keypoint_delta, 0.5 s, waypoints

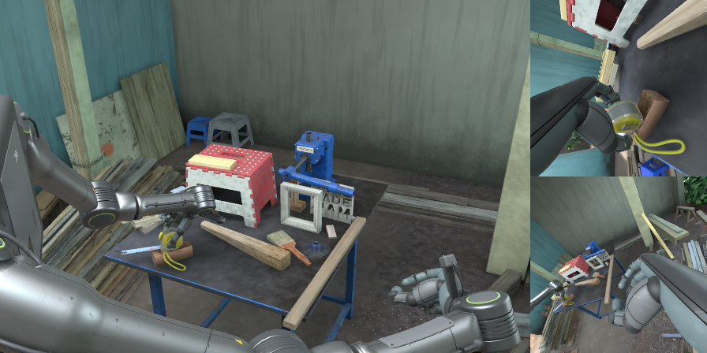R 241 667 833, -70 47 53, 65 12 75, 12, tips 20 35 128, 21 77 130, 8 52 88, -12 48 78, -26 46 71. L -343 988 1527, -56 82 -13, 23 0 -97, 64, tips 18 -15 148, 28 -96 149, 8 -97 150, -12 -48 78, -26 -47 70. Camera 1796, -1 45 89, 100 2 0

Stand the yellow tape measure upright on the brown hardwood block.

R500500500503500503497499496t500500500i500500500m500500500r500500500l500500500 L541423511501500495499500504t499501500i500499500r500500500l500500500
